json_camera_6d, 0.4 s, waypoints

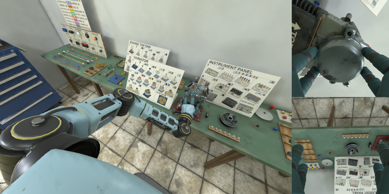R 481 173 283, 18 40 90, -85 -39 34, 112, tips 19 -66 131, 19 66 131, -19 66 131, -19 -66 131. L 277 13 631, 51 -65 57, -41 -76 -50, 67, tips 19 40 130, 19 -43 131, -19 -44 131, -19 41 131. Base. Head 31 49. Camera 1465, 0 -66 -75
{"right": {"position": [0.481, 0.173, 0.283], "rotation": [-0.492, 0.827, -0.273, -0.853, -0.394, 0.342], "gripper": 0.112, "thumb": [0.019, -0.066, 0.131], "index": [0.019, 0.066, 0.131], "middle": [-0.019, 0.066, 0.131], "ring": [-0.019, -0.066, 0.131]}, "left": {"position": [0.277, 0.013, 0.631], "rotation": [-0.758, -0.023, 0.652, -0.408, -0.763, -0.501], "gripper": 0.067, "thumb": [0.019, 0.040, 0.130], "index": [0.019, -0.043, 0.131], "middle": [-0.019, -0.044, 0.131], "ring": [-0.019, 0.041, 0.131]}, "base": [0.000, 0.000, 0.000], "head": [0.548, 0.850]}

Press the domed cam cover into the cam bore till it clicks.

{"right": {"position": [0.481, 0.173, 0.283], "rotation": [-0.491, 0.827, -0.273, -0.853, -0.394, 0.342], "gripper": 0.112, "thumb": [0.019, -0.066, 0.131], "index": [0.019, 0.066, 0.131], "middle": [-0.019, 0.066, 0.131], "ring": [-0.019, -0.066, 0.131]}, "left": {"position": [0.279, 0.010, 0.633], "rotation": [-0.758, -0.023, 0.652, -0.407, -0.764, -0.500], "gripper": 0.052, "thumb": [0.018, 0.018, 0.127], "index": [0.023, -0.006, 0.123], "middle": [-0.015, -0.007, 0.124], "ring": [-0.015, 0.007, 0.123]}, "base": [0.000, 0.000, 0.000], "head": [0.548, 0.850]}
